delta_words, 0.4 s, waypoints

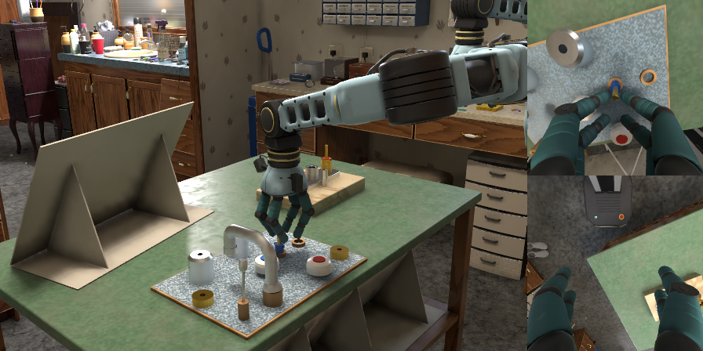R 447 271 1273, 0 100 0, -90 0 -43, 112, tips 19 -66 131, 19 66 131, -19 66 131, -19 -66 131. L 28 448 995, 0 100 -1, 83 1 56, 13, tips 19 14 131, 19 -15 131, -19 -15 131, -19 16 131. Base. Camera 1356, -1 32 95, 100 3 0

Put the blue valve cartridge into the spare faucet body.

R right 0 L down 4 ccw 1 close 13t500494500i500507500m500508500r500493500 B500500500
